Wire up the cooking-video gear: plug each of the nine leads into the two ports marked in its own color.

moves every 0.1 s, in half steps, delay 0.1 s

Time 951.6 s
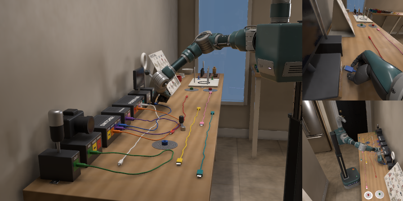C513 R504612706459586531560500580012t515528624i515566625m506544574r490540566l479539560e573525688

Rt500504500i501496500
hold
hold
Rt499504500i500496500
Ri499501500
Rt499504500
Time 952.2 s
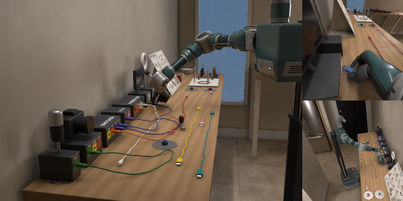C513 R504612706459586531560500580007t516531624i516562625m506544574r490540566l479539560e573525688

R504500499t499503499i500496499r500500499
Rt500508497i502490497m500500497r500500497l500500498
Rt500513496i502485496
Rt500514496m500500497r500500497l500500497
Rt500512497i501489497m500500497r500500497
Rt500513496i502488496m500500497r500500497l501501497
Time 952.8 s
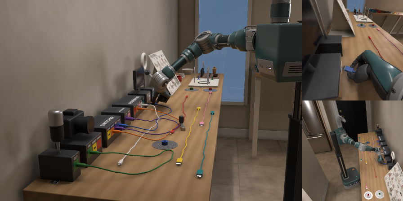C513 R504612706459586531560500580005t516532624i516560625m506544571r490540563l479539557e573525688

Rm500500497r500500497
Rm500500497r500500497l501501498
Rm500500497l500500498
R502498498t501516494i503485494m500500497r500501497l500500498
R502492498t502526489i504476489m500500497l500500498
R502482498t502525490m500500497
R502472498t501516495i501484494r499501499l500501498
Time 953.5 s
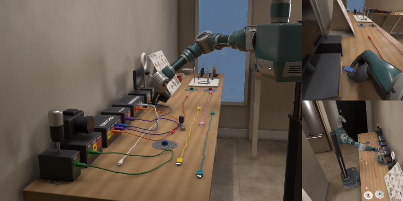C513 R504612706459586531560500580004t516533624i518560625m507544565r490541558l479540553e573525688

R502468498t504512497i496486495m500501498r499501499
R502476498t507511497i496488495
Ri500488496r500501499
Rr500502499
hold
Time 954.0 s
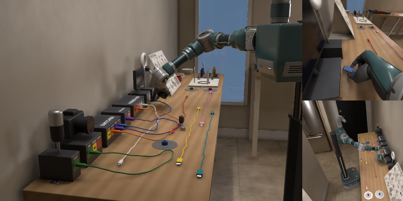C513 R504606706459586531560500580005t517532624i516560625m507545562r490542556l478541551e575523690

hold
R503496493500496500500
R505492485502490500500
R506484478502480500500t500513496
R507476472504470497500
